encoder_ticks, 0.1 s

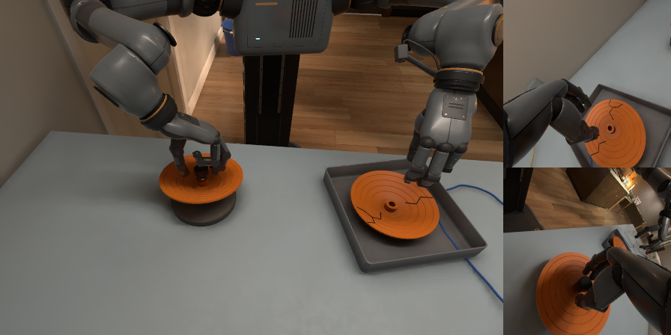R joints 60 77 -50 102 118 -74 -73, 562 -237 83, 21 -4 -98, -24 97 -9, 41, tips 17 18 124, 26 76 124, 6 75 125, -13 40 67. L joints 77 71 -68 109 74 -59 40, 641 151 138, 1 0 -100, -93 37 -1, 40, tips 17 -18 124, 26 -75 124, 6 -75 124, -13 -41 67. Torso joints 516. Base. Camera 976 -170 517, -68 6 -73, 9 100 0
2732,2927,1481,3206,3396,1202,1220,41,17,18,124,26,76,124,6,75,125,-13,40,67,2929,2852,1272,3289,2885,1376,2499,40,17,-18,124,26,-75,124,6,-75,124,-13,-41,67,516,0,0,2048

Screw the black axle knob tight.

2803,2824,1443,3106,3385,996,988,41,17,18,124,26,76,124,6,74,124,-13,40,67,2926,2853,1270,3290,2882,1379,2500,40,17,-19,124,26,-75,124,6,-75,124,-13,-41,66,518,0,0,2048
